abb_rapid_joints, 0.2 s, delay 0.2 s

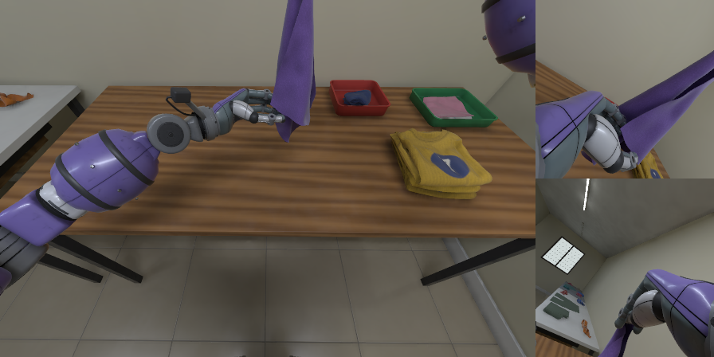R joints 101 38 -36 87 122 -56 -37, 560 -52 487, 19 76 -62, 15 60 79, 0, tips 8 54 121, 20 38 121, 1 58 130, -13 47 122. L joints 72 41 -53 104 88 -19 56, 551 -25 251, -9 -99 -14, -100 9 0, 35, tips 15 -23 124, 21 -72 125, 4 -74 125, -13 -72 121. Torso joints 412. Base. Head 0 52. Camera 168 0 506, 62 0 -78, 0 -100 0
T_ROB_R: MoveAbsJ [101.1,38.1,-36.2,86.7,122.1,-56.3,-37.0], vmax, fine, tool0;
T_ROB_R: g_MoveTo 0.0;
T_ROB_R: Set_thumb [7.7,54.1,121.0];
T_ROB_R: Set_index [19.8,38.3,120.5];
T_ROB_R: Set_middle [1.5,57.8,130.1];
T_ROB_R: Set_ring [-12.8,46.5,121.7];
T_ROB_L: MoveAbsJ [72.0,40.6,-52.7,103.6,88.1,-19.0,55.7], vmax, fine, tool0;
T_ROB_L: g_MoveTo 35.2;
T_ROB_L: Set_thumb [15.1,-22.7,124.0];
T_ROB_L: Set_index [20.9,-72.3,124.7];
T_ROB_L: Set_middle [4.1,-73.6,124.7];
T_ROB_L: Set_ring [-12.6,-72.2,121.5];
Set_torso [412.0];
Set_base [0.0,0.0,0.0];
Set_head [0.0,51.7];

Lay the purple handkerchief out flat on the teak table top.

T_ROB_R: MoveAbsJ [101.3,38.0,-36.2,86.6,122.1,-56.4,-36.9], vmax, fine, tool0;
T_ROB_R: g_MoveTo 0.1;
T_ROB_R: Set_thumb [21.3,89.6,97.3];
T_ROB_R: Set_index [17.9,22.9,110.5];
T_ROB_R: Set_middle [5.5,33.3,116.6];
T_ROB_L: MoveAbsJ [74.4,39.9,-50.1,100.4,103.0,-26.0,42.5], vmax, fine, tool0;
T_ROB_L: g_MoveTo 32.2;
T_ROB_L: Set_thumb [15.2,-22.3,124.0];
T_ROB_L: Set_index [20.9,-71.5,126.2];
T_ROB_L: Set_middle [4.1,-72.0,125.1];
T_ROB_L: Set_ring [-12.6,-72.1,121.5];
Set_base [0.0,-0.2,0.0];
Set_head [-0.1,51.7];
